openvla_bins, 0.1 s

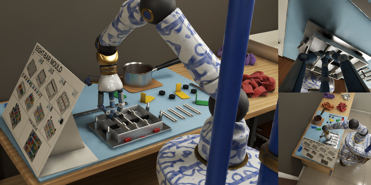R -93 77 1374, 7 96 26, 83 -20 52, 0, tips 0 -10 145, 5 4 145, -5 4 146. Base. Camera 701, 4 -91 -41

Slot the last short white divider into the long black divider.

128 130 129 128 128 128 61 128 128 128 128 128 128 128 128 128 128 128 128
